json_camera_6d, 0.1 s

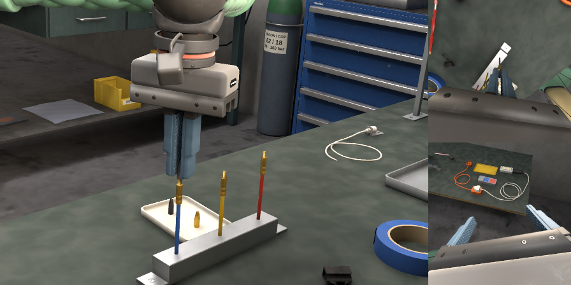R -860 -159 470, 60 78 -18, -37 8 -92, 110. L -39 26 730, -6 94 34, -93 -18 32, 7. Camera 1220, 6 -94 -34
{"right": {"position": [-0.860, -0.159, 0.470], "rotation": [0.704, -0.626, -0.335, -0.373, 0.076, -0.925], "gripper": 0.110}, "left": {"position": [-0.039, 0.026, 0.730], "rotation": [-0.365, 0.295, -0.883, -0.929, -0.179, 0.324], "gripper": 0.007}}

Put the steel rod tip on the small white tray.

{"right": {"position": [-0.860, -0.159, 0.471], "rotation": [0.703, -0.627, -0.335, -0.373, 0.075, -0.925], "gripper": 0.110}, "left": {"position": [-0.038, 0.023, 0.730], "rotation": [-0.357, 0.297, -0.886, -0.932, -0.171, 0.318], "gripper": 0.000}}
